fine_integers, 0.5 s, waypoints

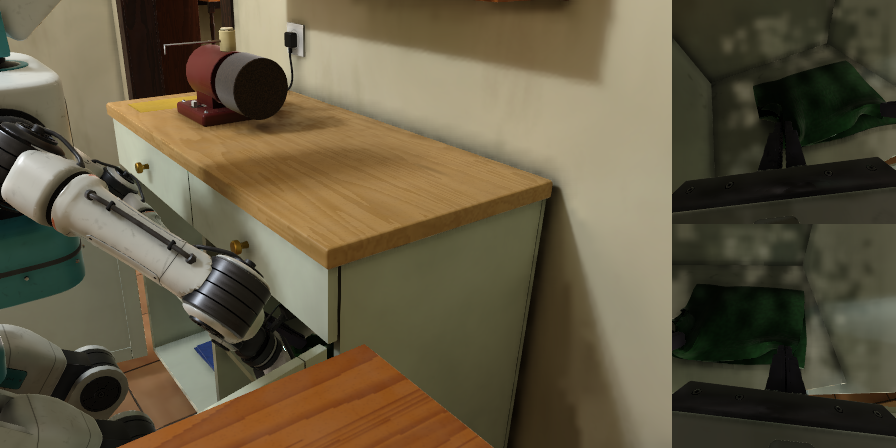R 479 -301 452, 65 -17 -74, -26 -97 0, 0. L 527 -116 452, 72 -23 -66, -30 -95 0, 6. Camera -40 -1062 1226, 52 75 -41, 82 -57 1
47907,-30076,45245,28246,-3722,10861,29,52653,-11585,45232,27170,-4224,12395,604

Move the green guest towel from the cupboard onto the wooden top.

47776,-30319,45318,28280,-3608,10887,2629,52430,-10676,44278,27563,-3530,12249,700
